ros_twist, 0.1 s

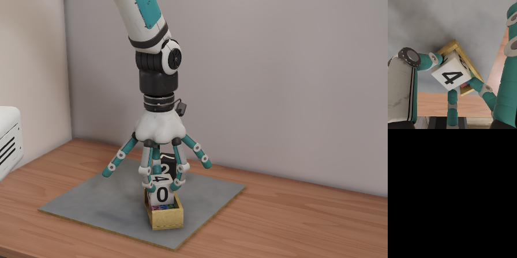R 525 -246 81, 0 0 -100, -95 -30 0, 61, tips 0 -39 147, 104 -34 136, 23 31 147, -22 31 146, -104 -34 137. Base. Camera -652 -427 618, 94 9 -34, 10 -100 1

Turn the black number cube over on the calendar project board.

twist: {linear: {x: 0.027, y: 0.008, z: 0.089}, angular: {x: 0.05, y: -0.03, z: 0.55}}
gripper: {position: 0.061}
thumb: {thumb_x: 0.000, thumb_y: 0.000, thumb_z: 0.000}
index: {index_x: 0.009, index_y: -0.006, index_z: -0.009}
middle: {middle_x: 0.000, middle_y: 0.000, middle_z: 0.000}
ring: {ring_x: 0.000, ring_y: 0.000, ring_z: 0.000}
little: {little_x: 0.000, little_y: 0.000, little_z: 0.000}
cmd_vel: {linear: {x: 0.000, y: 0.000}, angular: {z: 0.00}}
